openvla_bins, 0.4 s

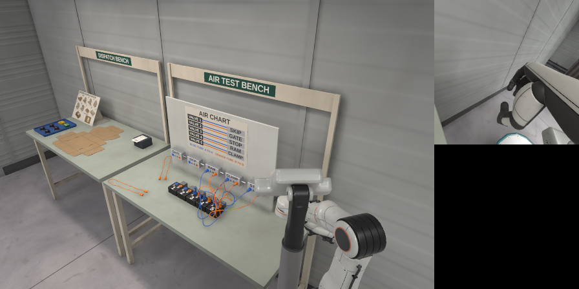R 474 397 1327, 27 70 66, 96 -13 -26, 22, tips 23 36 154, 24 97 156, 9 62 106, -14 57 94, -30 56 84. Base. Camera 2063, -2 -89 -46

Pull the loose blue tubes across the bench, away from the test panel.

128 128 128 128 128 128 42 128 128 128 128 128 128 128 128 128 128 128 128 128 128 128 192 63 148
